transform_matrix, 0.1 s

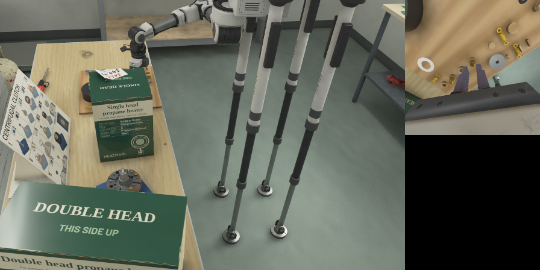R 597 -200 69, 0 0 -100, -39 -92 0, 18. Base. Camera 556 1378 1035, -14 -76 -64, -99 13 6
matrix: 0.921 -0.390 -0.004 0.597 -0.390 -0.921 0.002 -0.200 -0.004 0.000 -1.000 0.069; gripper: 0.018
base: 0.000 0.000 0.000

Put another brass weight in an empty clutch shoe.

matrix: 0.922 -0.386 -0.005 0.597 -0.386 -0.922 0.001 -0.202 -0.004 0.001 -1.000 0.066
